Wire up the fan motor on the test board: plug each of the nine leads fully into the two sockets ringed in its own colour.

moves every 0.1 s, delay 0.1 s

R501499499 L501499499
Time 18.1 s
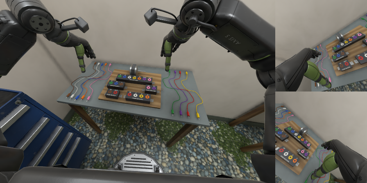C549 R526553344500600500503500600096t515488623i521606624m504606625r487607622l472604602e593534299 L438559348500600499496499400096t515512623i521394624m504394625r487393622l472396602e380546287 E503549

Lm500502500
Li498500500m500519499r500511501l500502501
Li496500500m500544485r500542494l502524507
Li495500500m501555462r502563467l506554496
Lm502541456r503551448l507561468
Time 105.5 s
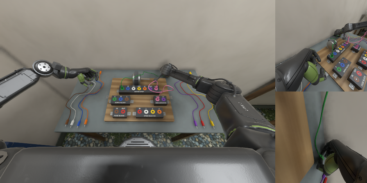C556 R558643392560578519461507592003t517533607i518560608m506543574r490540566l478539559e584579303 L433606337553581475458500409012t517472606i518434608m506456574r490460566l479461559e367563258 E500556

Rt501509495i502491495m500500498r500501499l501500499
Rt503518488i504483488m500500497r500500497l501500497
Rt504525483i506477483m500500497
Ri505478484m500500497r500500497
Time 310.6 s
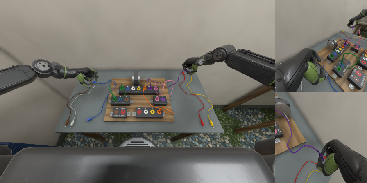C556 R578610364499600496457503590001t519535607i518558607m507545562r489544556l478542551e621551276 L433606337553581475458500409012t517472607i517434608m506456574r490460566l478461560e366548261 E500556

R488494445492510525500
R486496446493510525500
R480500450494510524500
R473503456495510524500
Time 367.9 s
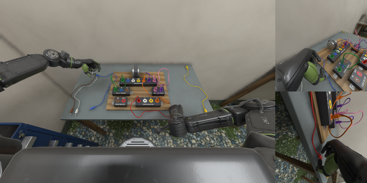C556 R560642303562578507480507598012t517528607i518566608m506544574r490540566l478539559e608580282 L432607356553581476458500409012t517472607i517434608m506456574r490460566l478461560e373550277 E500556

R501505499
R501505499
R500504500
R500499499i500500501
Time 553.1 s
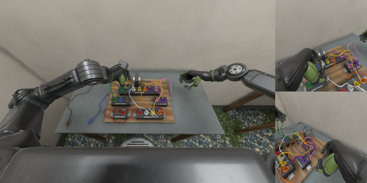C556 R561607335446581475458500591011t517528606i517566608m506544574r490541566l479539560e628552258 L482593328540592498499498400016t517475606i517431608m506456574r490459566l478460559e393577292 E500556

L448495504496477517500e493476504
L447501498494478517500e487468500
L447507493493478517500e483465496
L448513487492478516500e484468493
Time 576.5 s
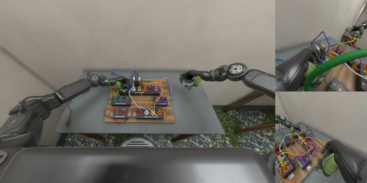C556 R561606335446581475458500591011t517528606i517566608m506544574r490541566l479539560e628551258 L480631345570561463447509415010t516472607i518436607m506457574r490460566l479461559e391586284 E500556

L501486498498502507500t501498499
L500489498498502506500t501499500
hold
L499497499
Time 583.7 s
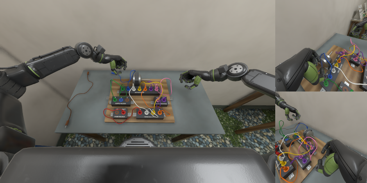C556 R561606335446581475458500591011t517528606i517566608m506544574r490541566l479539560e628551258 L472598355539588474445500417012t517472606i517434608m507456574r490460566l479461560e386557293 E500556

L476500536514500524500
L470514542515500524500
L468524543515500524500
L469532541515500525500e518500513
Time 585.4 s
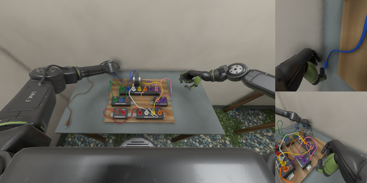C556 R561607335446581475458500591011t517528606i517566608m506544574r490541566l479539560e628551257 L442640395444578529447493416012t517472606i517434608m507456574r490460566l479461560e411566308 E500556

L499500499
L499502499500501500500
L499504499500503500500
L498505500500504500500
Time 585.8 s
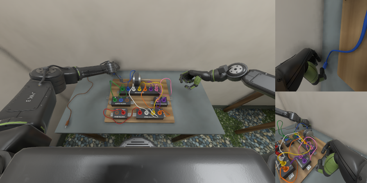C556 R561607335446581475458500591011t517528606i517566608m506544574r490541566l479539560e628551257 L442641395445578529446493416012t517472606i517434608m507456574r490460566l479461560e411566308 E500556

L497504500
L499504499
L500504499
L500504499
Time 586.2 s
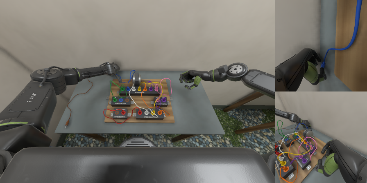C556 R561607335446581475458500591011t517528606i517566608m506544574r490541566l479539560e628551257 L441644395446578531443493418012t517472606i517434608m507456574r490460566l479461560e411568308 E500556

L499505499
L499505499
L499499499
hold
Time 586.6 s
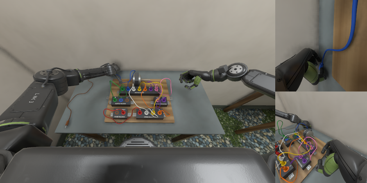C556 R561607335446581476458500591011t517528606i517566608m506544574r490541566l479539560e628551257 L441645396446578531443493418011t517472606i518435607m507456574r490460566l479461560e412569308 E500556

hold
hold
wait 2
Lt500497501i500503501
L499500499t500496500i500504500
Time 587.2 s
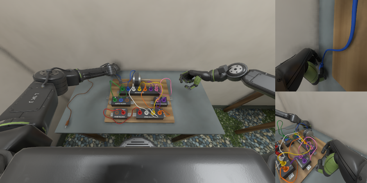C556 R561607335446581475458500591011t517528606i517566608m506544574r490541566l479539560e628551257 L441645395446578531443493418011t517472606i517434607m507456574r490460566l479461560e412569308 E500556

Lt500496500i500505500
Lt500497500i500505500
Li500505500
Lt500498500i500505500
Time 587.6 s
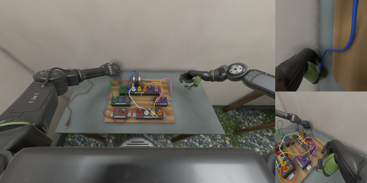C556 R561607335446581476458500591011t517528606i517566608m506544574r490541566l479539560e628551257 L441645396446578531443493418005t517467607i518439608m507456574r490460566l479461560e412569308 E500556

Lt501498498i501504498r500500499l500500499
Lt502487492i503512492m500500498r500500497l500500498
Lt504478486i505519486m500500497l501500497
Lt503478486m500500497r500500497
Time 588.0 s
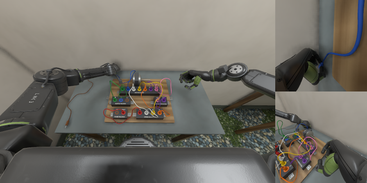C556 R561607335446581476458500591011t517528606i517566608m506544574r490541566l479539560e628551257 L441645396446578531443493418002t518466606i520443606m507456573r490460565l478461558e412569308 E500556

Lt503477484i503520486m500500497r500500497l501499497
Li504520487m500500497r500500497
Lt504474482i505522485m500500497r500500497l500500498
L499496498m500500497r500500497l500500498
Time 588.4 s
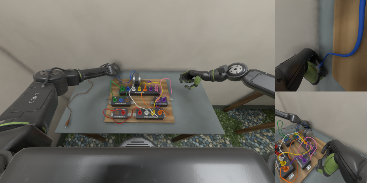C556 R561607335446581476458500591011t517528606i517566608m506544574r490541566l479539560e628551258 L441645395446578531443493418002t518466606i519442606m507456569r490460561l479460555e412569308 E500556

L499492497499500499500
L500483496499499498500t503476482i505521485m500500497r500499497l500499498
L502474493498499497500t502480486i504518489m500500497l500499498
L503464489497498494500t501484489i503514492m500500497r500499497l500499498
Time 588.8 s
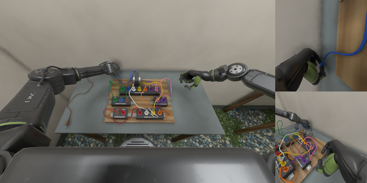C556 R561607335446581475458500591011t517528606i517566608m506544574r490541566l479539560e628551257 L442641394447579529444493418001t518466607i519443607m507456566r490460558l479459553e410567307 E500556

L504458485495497491500t500488492i502510495m500500497l500499498
L506454481493496489500t501486491i503512493m500499498r499499499e482473495
L507452478492495487500t501484489i503514491r499498500e481471493
L509453476491493484500t502481488i504516490
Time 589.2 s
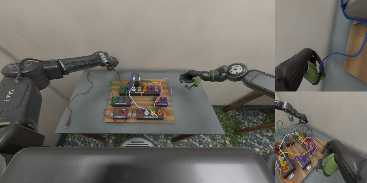C556 R561607335446581476458500591011t517528606i517566608m506544574r490541566l479539560e628551257 L445623387458588521447494416002t518466607i518443607m507456562r490459556l478458551e402557305 E500556

L510455473490492481500t502479486i504518488
L512455470490491479500t503477483i505520486
L513459468490490478500t503474481i505522484
L515460466490489476500
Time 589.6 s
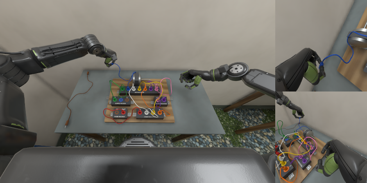C556 R561606335446581476458500591011t517528606i517566608m506544574r490541566l479539560e628551257 L451603375484599504456497410002t518466607i518443607m507455562r490457556l478458551e393548300 E500556

L515462464490489475500e481492483
L516466462491490475500e479495480
L517470459493491475500e479500478
L517478456493493476500e477506475
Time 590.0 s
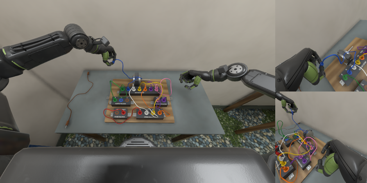C556 R561607335446581476458500591011t517528606i517566608m506544574r490541566l479539560e628551257 L460588359521598492470499405002t518466607i519443608m507455562r490457556l478458551e384546292 E500556

L517482453494495477500e479506474
L516489451494497478500e480506472
L516495450495499479500
L514502450496502481500
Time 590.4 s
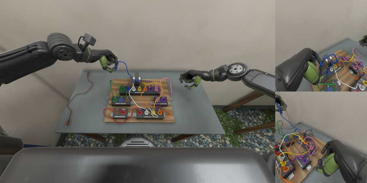C556 R561606335446581475458500591011t517528606i517566608m506544574r490541566l479539560e628551258 L469581338552584487477500403002t518466607i519443608m507455562r490457556l478458551e375547280 E500556

L512509452496505484500
L510516455497507486500
L508523459497508489500t503476482i505521485
L505527465497507492500t503476481
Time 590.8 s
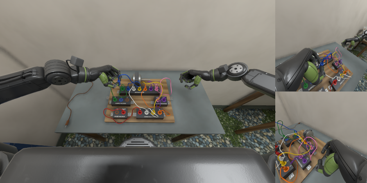C556 R561606336446581476458500591011t517528606i517566608m506544574r490541566l479539560e628551258 L475586318569570479470502405002t518466607i519443608m507455562r490457556l478458551e368552268 E500556

L503528473498505494500t502479485i504518488m500499500r500499499
L501530481499504495500t501483488i503515491m500499499r500499498l500499499
L499530488t500487491i502511494
L499526493499501498500t500488492i502510495
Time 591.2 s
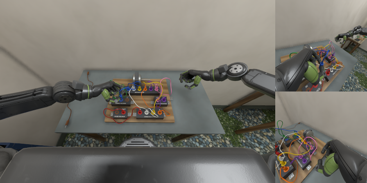C556 R561606336446581475458500591011t517528606i517566608m506544574r490541566l479539560e628551258 L477598307573563472463502407002t518466607i519443608m507454561r490457555l478457550e367557262 E500556

L499521494m500500501r500500501l500501501
L499515496
L499509497
L499503498
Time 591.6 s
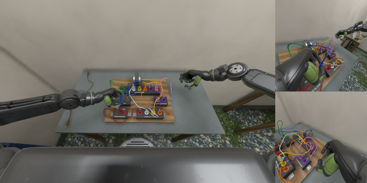C556 R561606336446581475458500591011t517528606i517566608m506544574r490541566l479539560e628551258 L476607305573562471462502407002t517465606i519442608m507454562r490457556l477458550e367560261 E500556

L499500499
hold
hold
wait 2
L499502501500501500500
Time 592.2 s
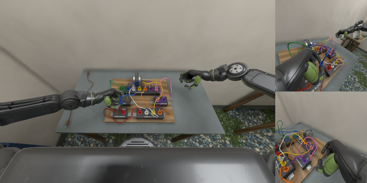C556 R561606336446581475458500591011t517528606i517566608m506544574r490541566l479539560e628551258 L476608305573562471462502407002t517465606i519442608m507454562r490457556l477458551e367561261 E500556

L499505504e502498506
L498509508501502500500
L497511512501504501500
L497514516501504502500
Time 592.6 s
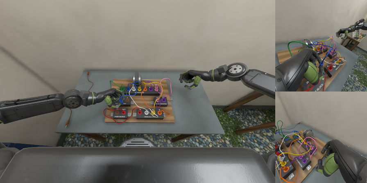C556 R561607336446581476459500591011t517528606i517566608m506544574r490541566l479539560e628551258 L476612308572562470460502408002t517465606i519442608m507454562r490457556l477458551e368561264 E500556

L497515520501505502500
L496513521501505501500t502486493i502514492l501500500
L496510521501505501500t502487493i502513492
L495508519501504501500
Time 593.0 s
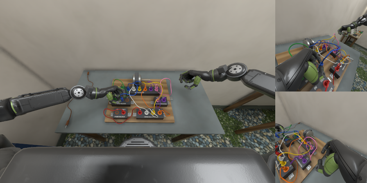C556 R561607336446581475458500591011t517528606i517566608m506544574r490541566l479539560e628551258 L474618316569564465453502412002t517466606i519443608m507454562r490457556l478458551e371565269 E500556

L493507517500503500500
L492507512
L492507507
L493507503
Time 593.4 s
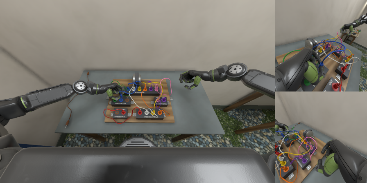C556 R561607335446581475458500591011t517528606i517566608m506544574r490541566l479539560e628551258 L471621323567564462450502414002t517466606i518443608m507454562r490457556l478458551e373570271 E500556

L494506501
L496505499
L498503498
hold
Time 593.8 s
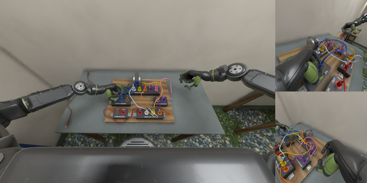C556 R561607335446581476458500591011t517528606i517566608m506544574r490541566l479539560e628551258 L469624324567564463450502413002t517466606i518443608m507454562r490457556l478458551e374572271 E500556

L500500499
hold
hold
hold
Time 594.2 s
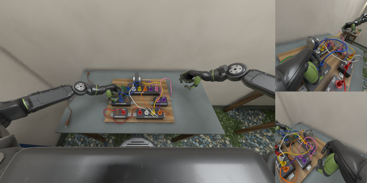C556 R561607335446581475458500591011t517528606i517566608m506544574r490541566l479539560e628551258 L469625324567564462450502413002t517466606i519443608m507454562r490457556l478458551e374572271 E500556

hold
L499500499
L499502499499500500500
L499504499
L499505499
L499505500499500500500
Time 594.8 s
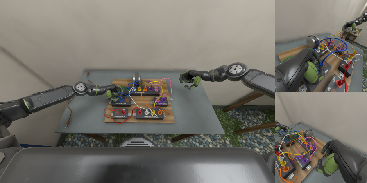C556 R561607335446581475458500591011t517528606i517566608m506544574r490541566l479539560e628551258 L469626323567564462450501413002t517466606i519443608m507454562r490457556l478458551e374572271 E500556

L500504500
L500503499
L499502499
L499502499
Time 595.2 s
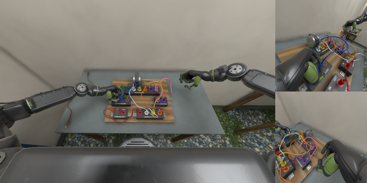C556 R561607335446581475458500591011t517528606i517566608m506544574r490541566l479539560e628551258 L469628323567563461450500413002t517466606i519443608m507454562r490457556l478458551e375574271 E500556

L500502499
L500502499
L499503499t502485492i503515491e501499503
Lt502483491i503516490
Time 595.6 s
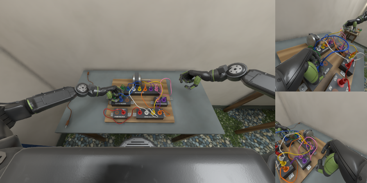C556 R561607335446581475458500591011t517528606i517566608m506544574r490541566l479539560e628551258 L469629324567563461450500413002t517466606i519443608m507454562r490457556l478458551e375574271 E500556

Lt502485492i503515491
L499500499t503482490i504517489
Lt503479487i504519487
Lt504477485i505521485
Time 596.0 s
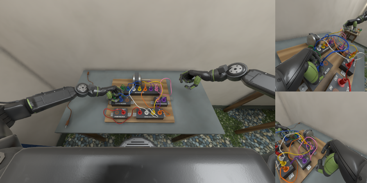C556 R561607335446581475458500591011t517528606i517566608m506544574r490541566l479539560e628551258 L469629324567563461450500413002t517466606i518443608m507454562r490457556l478458551e375574271 E500556

Lt504474482i506524482
Lt504473481i506525481
hold
Li506525480
hold
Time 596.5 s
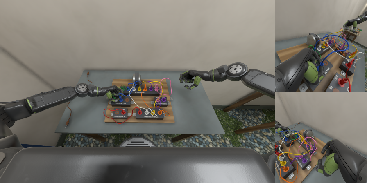C556 R561607335446581475458500591011t517528606i517566608m506544574r490541566l479539560e628551258 L469629324567563461450500413002t517465607i518443609m507454562r490457556l478458551e375574271 E500556

hold
hold
L500502499
L500504499
L500505499
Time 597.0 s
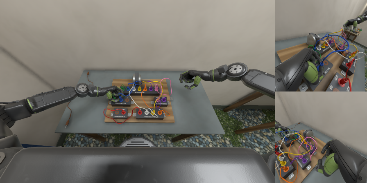C556 R561607335446581476458500591011t517528606i517566608m506544574r490541566l479539560e628551258 L469630324567563461450500413002t517465607i519442609m507454562r490457556l478458551e375574272 E500556

L500504499
hold
hold
hold
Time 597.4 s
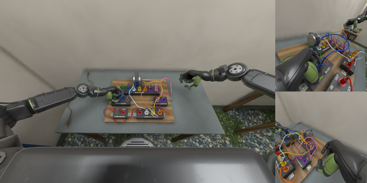C556 R561607336446581476458500591011t517528606i517566608m506544574r490541566l479539560e628551258 L469631324567563461450500413002t517465607i519442608m507454562r490457556l478458551e375575272 E500556

hold
hold
L499499499
hold
hold
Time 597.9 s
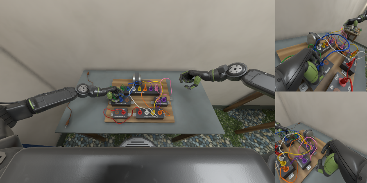C556 R561607336446581475458500591011t517528606i517566608m506544574r490541566l479539560e628551258 L469631324567563461450500413002t517465607i519442609m507454562r490457556l478458551e375575272 E500556

hold
Li506525480m500501501
Lt503480488i504518487m500501503r500501502l500501501
Lt501494496i501504496m500501506r500502507l501501503
Lt500504501i499495499m499501509l501502508
Lt500505501i499493499m499500506r500501504l501502505
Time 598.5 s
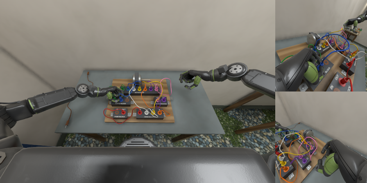C556 R561607335446581475458500591011t517528606i517566608m506544574r490541566l479539560e628551258 L469631324567563461450500413001t517465607i518442609m507456565r490458558l478459552e375575271 E500556

Lt501506501i499493500m500500503r500500502
Lt501503499i500497500m500500502r500500502l500500502
Lt500500499m500500502l500500502
Li500501500m500500502r500500502
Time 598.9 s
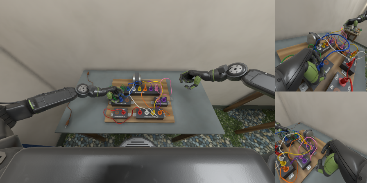C556 R561607335446581476458500591011t517528606i517566608m506544574r490541566l479539560e628551258 L469631324567563461450500413010t518471607i518435608m506456572r490459564l479461558e375575271 E500556

L501499499m500500502l500500501
L501497498501500501500r500501501
L501491498502501502500r500501501
L500487498502500502500
L500487498501500502500
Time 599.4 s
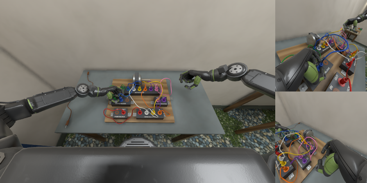C556 R561607335446581475458500591011t517528606i517566608m506544574r490541566l479539560e628551258 L469629324566565462450500414009t517470607i518436608m506456574r490460566l478461559e375573272 E500556

L500490499
hold
L500498499
hold
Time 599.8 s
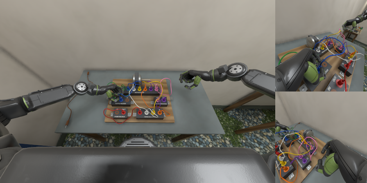C556 R561607335446581475458500591011t517528606i517566608m506544574r490541566l479539560e628551258 L469626323565566462450500414009t517470607i518436608m506456574r490460566l478461559e374570272 E500556

hold
L499499499501500501500t500496500i500505500
hold
L500499499500500500500t500496500i500505500
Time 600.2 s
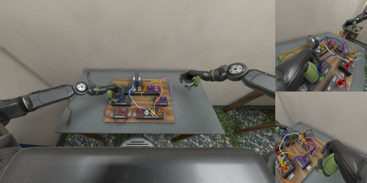C556 R561607335446581475458500591011t517528606i517566608m506544574r490541566l479539560e628551258 L469626323564567463450500414006t517468607i518438608m506456574r490460566l478461559e374570272 E500556

Li500505500
Li500505500
Lt500498500i501505500
Lt500498500i501505500
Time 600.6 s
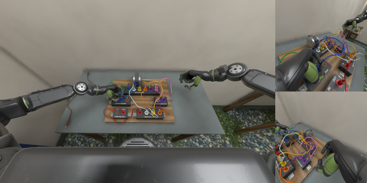C556 R561607335446581475458500591011t517528606i517566608m506544574r490541566l479539560e628551258 L470626323565567463450500414000t517465607i519444608m506456574r490460566l478461559e374570272 E500556

Lt500497500i501505500
Lt500497500i500505499
Lt500496499i500505498
Lt500495499i500501499
